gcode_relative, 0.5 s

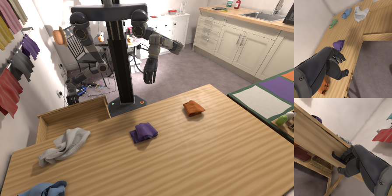R 384 -310 697, 64 26 -72, 67 27 69, 28, tips 15 25 124, 21 68 125, 4 68 125, -13 69 121, -27 71 109. L 443 246 948, 0 1 -100, -93 37 0, 32, tips 15 -23 124, 21 -71 125, 4 -71 125, -12 -71 122, -28 -73 109. Base. Camera 1168 215 1449, -74 2 -67, 5 100 -3

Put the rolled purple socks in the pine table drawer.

T1 G91 G1 X-22.8 Y-9.2 Z23.6 A0.0 B0.0 C0.0 S31.1
T1 M100 (thumb) 0.3 -1.2 0.0
T1 M100 (index) 0.0 0.9 0.0
T1 M100 (middle) 0.0 1.0 0.0
T1 M100 (ring) 0.0 0.9 0.0
T1 M100 (little) -0.1 1.2 0.0
